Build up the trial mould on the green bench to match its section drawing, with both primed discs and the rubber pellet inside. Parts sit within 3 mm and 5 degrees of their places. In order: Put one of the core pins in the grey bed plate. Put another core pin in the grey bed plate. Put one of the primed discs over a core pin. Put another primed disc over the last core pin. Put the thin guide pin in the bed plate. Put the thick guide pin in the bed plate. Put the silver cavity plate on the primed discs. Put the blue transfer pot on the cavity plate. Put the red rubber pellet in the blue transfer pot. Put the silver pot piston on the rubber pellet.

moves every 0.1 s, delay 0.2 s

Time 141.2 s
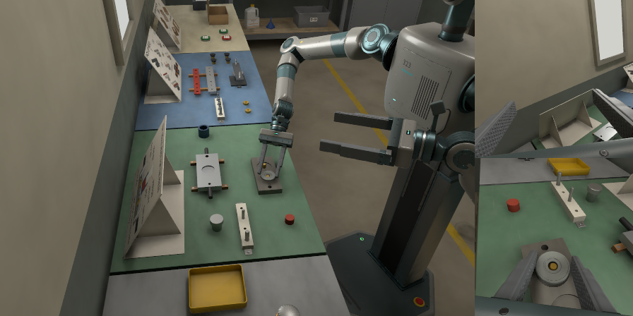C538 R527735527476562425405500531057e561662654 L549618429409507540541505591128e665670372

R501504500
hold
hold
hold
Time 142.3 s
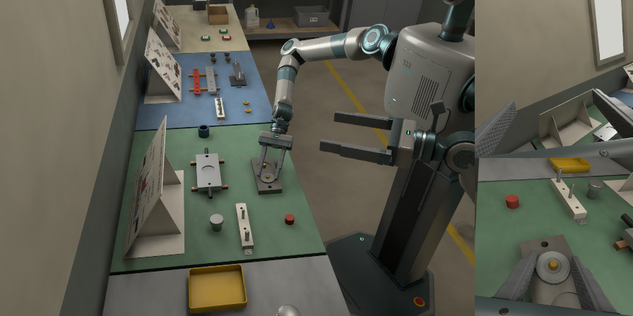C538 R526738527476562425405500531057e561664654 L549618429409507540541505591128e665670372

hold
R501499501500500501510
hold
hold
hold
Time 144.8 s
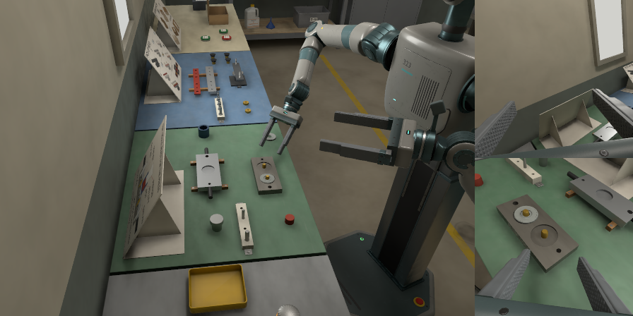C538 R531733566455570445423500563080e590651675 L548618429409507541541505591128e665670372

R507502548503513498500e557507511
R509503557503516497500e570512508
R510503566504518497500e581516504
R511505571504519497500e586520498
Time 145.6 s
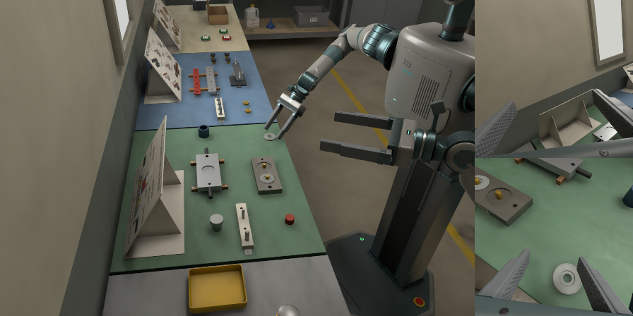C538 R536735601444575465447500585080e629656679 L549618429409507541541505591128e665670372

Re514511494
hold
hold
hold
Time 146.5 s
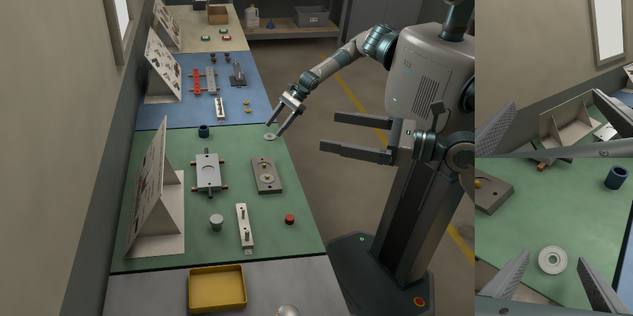C538 R537738608443577471454499589080e642663676 L549618429409507540541505591128e665670372

R490511494e498527487
Re499516492
hold
hold
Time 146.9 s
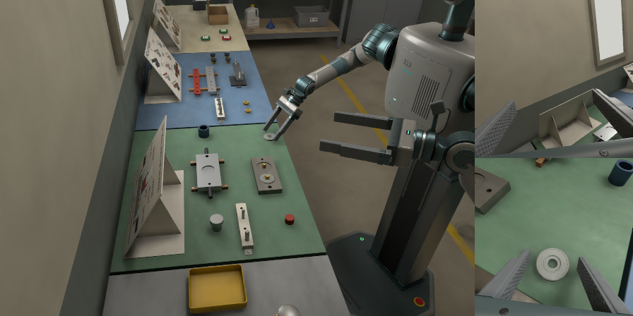C538 R533743607444577471454500589080e642673671 L548618429409507540541505591128e665670372

hold
R501499500499500500460
R501499500499500500460
R501499500500500500460
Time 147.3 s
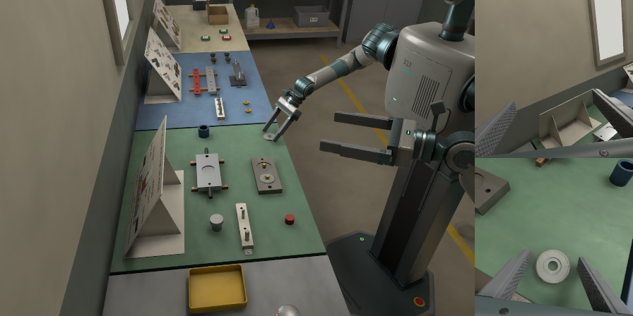C538 R533743606444577471454500589080e641675670 L549618429409507540541505591128e665670372

R501499501500500500490
R501499500500500500490
R501499500500500500490
hold
hold
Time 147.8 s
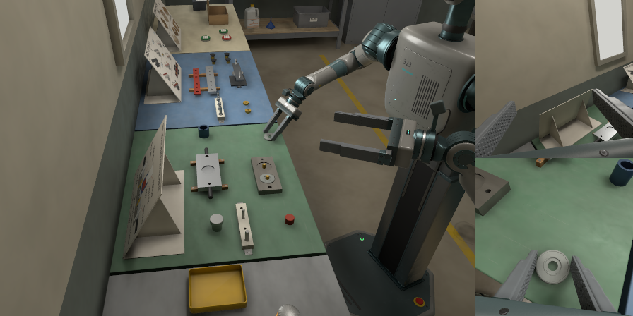C538 R533743606444577471454500589057e641675670 L548618429409507540541505591128e665670372

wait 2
R500493498e503506497
R500487494500499501500e503511493
R497482479500497501500e494517492
R495481462500494500500
R492483445500492500500
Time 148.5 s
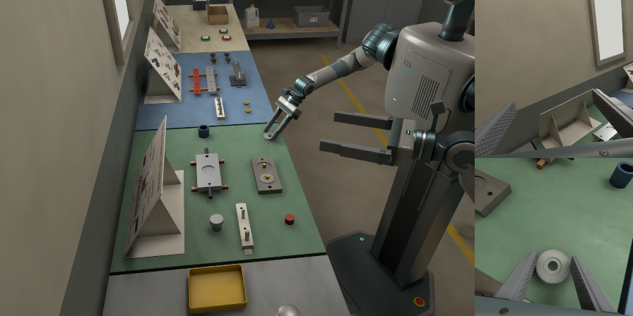C538 R533741605444577470453500589057e642676669 L548618429409507540541505591128e665670372

R490485435500491500500
R490488429500490500500
R490489428500489500500e442530478
R490489426499489500500e439530473
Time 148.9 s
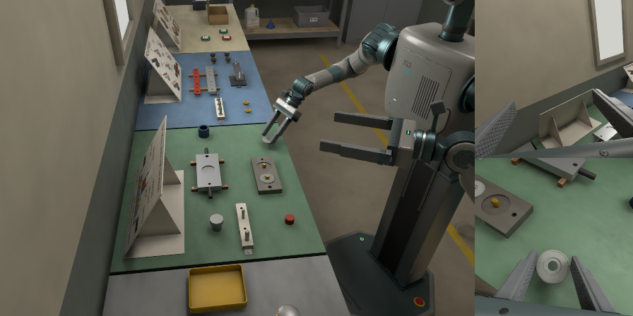C538 R530737588446577466447500585057e634684666 L548618429409507540541505591128e665670372

R490489427499489500500
R490490428499489500500
R491491432500490500500
R492495445500491500500
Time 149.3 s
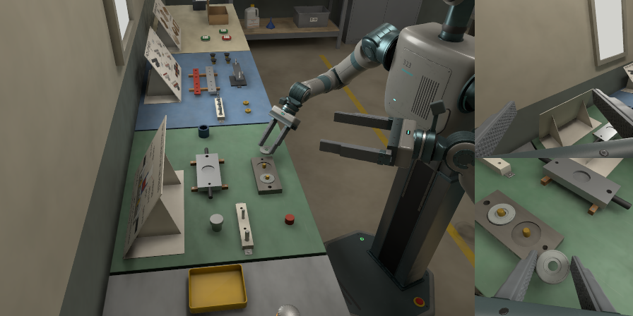C538 R526734565450577460437500578057e615694658 L548618429409507540541505591128e665670372

R495498459
R498500476499496500500
R500500488
hold
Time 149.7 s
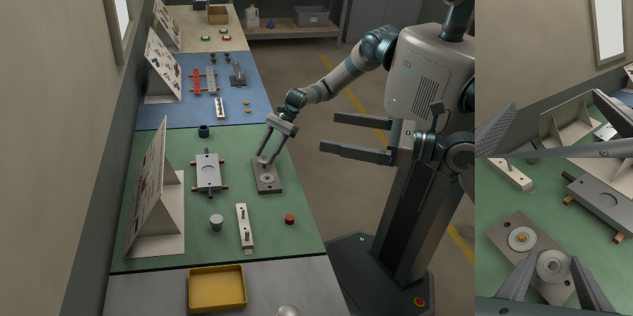C538 R523733548454577456431500572057e601703646 L548618428409507540541505591128e665670372

hold
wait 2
R501501500
R501503501
R501505501
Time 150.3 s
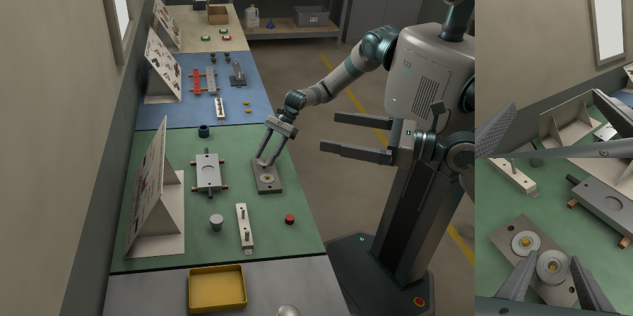C538 R523733546455577455430500571057e600704643 L549618429409507540541505591128e665670372

R501506501
R501507500
R501507500
R501507500
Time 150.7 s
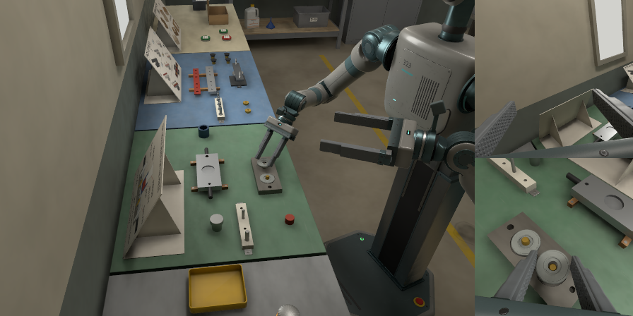C538 R523734546455577455430500571057e600705643 L549618429409507540541505591128e665670372

R500506501
R500506501
R501505501
R501504500
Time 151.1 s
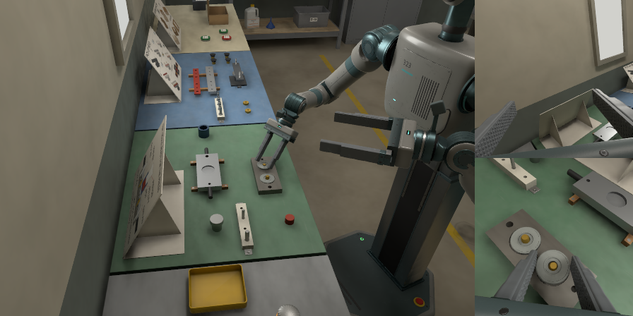C538 R523737545455577455430500571057e602705643 L549618429409507540541505591128e665670372

hold
hold
hold
hold
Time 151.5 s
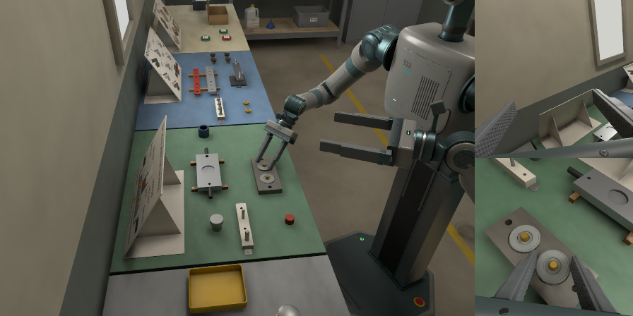C538 R523738546455577455430500571057e603706643 L549618429409507540541505591128e665670372

R501499501500500499510
hold
hold
hold
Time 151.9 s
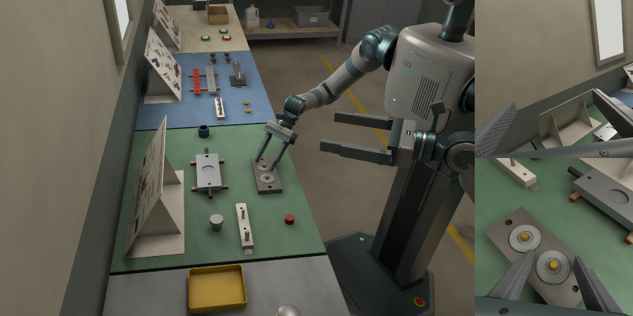C538 R523738545455577455430500571067e602706643 L549618429409507540541505591128e665670372

R500496499
R499489497500499501500
R497482487500498501467
R493478473500495501500
R488478457499492501500
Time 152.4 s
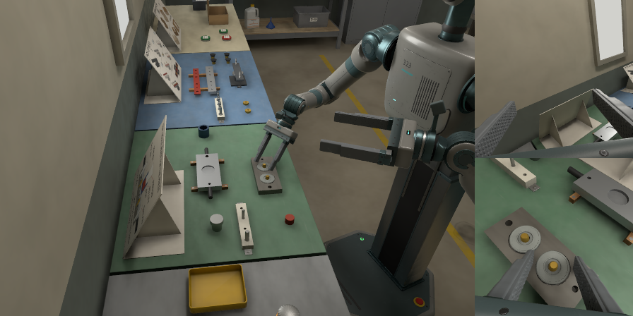C538 R523737545455577455430501571067e601706642 L549618429409507540541505591128e665670372

R484481445499490501500
R483484438499489501500
R482486434499488501500
R482487433499488501500
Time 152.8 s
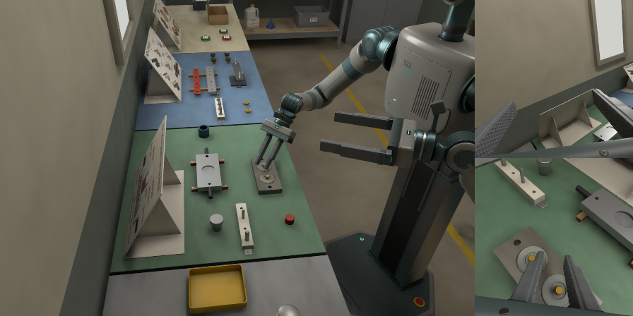C538 R520731534457577452425500566034e591708634 L549618429409507540541505591128e665670372

R482487433499488501500
R482487433498488501500
R482487434498488501500
R482488435498488500500
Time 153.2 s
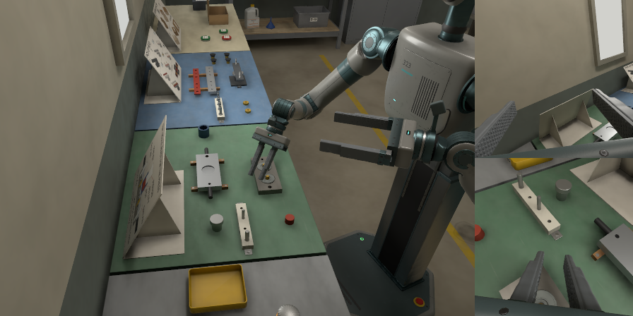C538 R514727513463576446417500556034e576711617 L548618429409507540541505591128e665670372

R483489437498489501500
R485492445498490501500
R489496458499492501500
R493499473
